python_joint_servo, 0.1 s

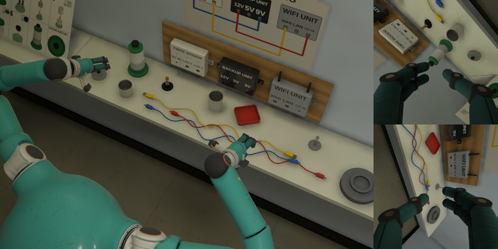R joints 70 90 0 131 75 -92 56, 508 -302 265, 77 0 -64, 64 0 77, 22, tips 0 -20 146, 12 19 146, -12 19 146. L joints 72 91 -3 132 74 -91 13, 511 299 258, 77 0 -64, -46 71 -54, 22, tips 0 20 146, 12 -19 146, -12 -19 147. Torso joints 367. Base. Camera -281 -630 1567, 48 33 -81, 58 -82 0
right.servo_j([1.229, 1.573, 0.001, 2.290, 1.304, -1.614, 0.979])
right.gripper.move(0.022)
right.move_thumb(0.000, -0.020, 0.146)
right.move_index(0.012, 0.019, 0.146)
right.move_middle(-0.012, 0.019, 0.146)
left.servo_j([1.252, 1.592, -0.057, 2.298, 1.294, -1.586, 0.221])
left.gripper.move(0.022)
left.move_thumb(0.000, 0.020, 0.146)
left.move_index(0.012, -0.019, 0.146)
left.move_middle(-0.012, -0.019, 0.147)
torso.move(0.367)
base.move(0.000, 0.000, 0.000)

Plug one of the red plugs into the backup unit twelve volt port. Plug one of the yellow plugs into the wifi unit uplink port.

right.servo_j([1.220, 1.573, 0.006, 2.286, 1.303, -1.610, 0.974])
right.move_thumb(0.000, -0.020, 0.145)
left.servo_j([1.268, 1.586, -0.073, 2.296, 1.290, -1.593, 0.222])
left.move_index(0.012, -0.019, 0.147)
base.move(0.037, -0.026, 0.020)
